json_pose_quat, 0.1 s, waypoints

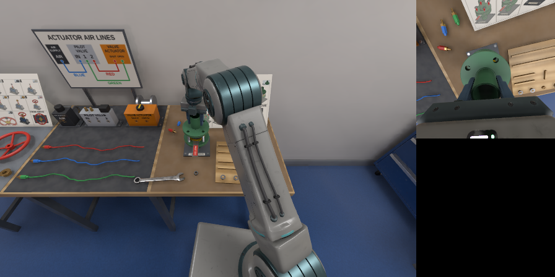R 583 306 184, -1 0 -100, -5 -100 0, 47. Base. Camera 3 162 741, 65 9 -75, 14 -99 0
{"arm": {"position": [0.583, 0.306, 0.184], "rotation": [0.002, -1.000, 0.025, 0.003], "gripper": 0.047}, "base": [0.000, 0.000, 0.000]}

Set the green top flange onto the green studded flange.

{"arm": {"position": [0.582, 0.306, 0.189], "rotation": [0.003, -1.000, 0.025, 0.002], "gripper": 0.037}}
